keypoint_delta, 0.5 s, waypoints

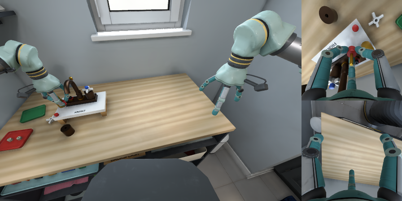R 277 307 334, 0 100 0, -100 0 -1, 142, tips 0 -82 147, 71 41 147, -71 41 147. L -453 389 400, 4 100 1, -99 4 -11, 20, tips 0 18 146, 15 -9 147, -16 -9 146. Base. Camera 510, 0 69 72, 100 0 0

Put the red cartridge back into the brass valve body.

R501501501500500500500499500 L506484552514499502484500500t500491496i488507494m511506494
